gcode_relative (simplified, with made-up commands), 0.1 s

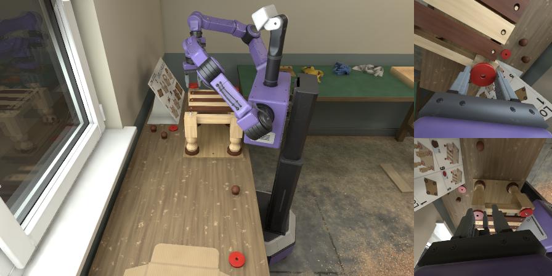R 476 -202 354, -10 31 -95, -88 -48 -6, 40. L 460 -83 269, 0 1 -100, 86 50 0, 54. Base. Camera 14 1183 897, 22 -77 -60, -96 -28 0

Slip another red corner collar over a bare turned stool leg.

T2 G91 G1 X-0.5 Y0.7 Z-2.4 A0.0 B0.0 C0.0 S40.1
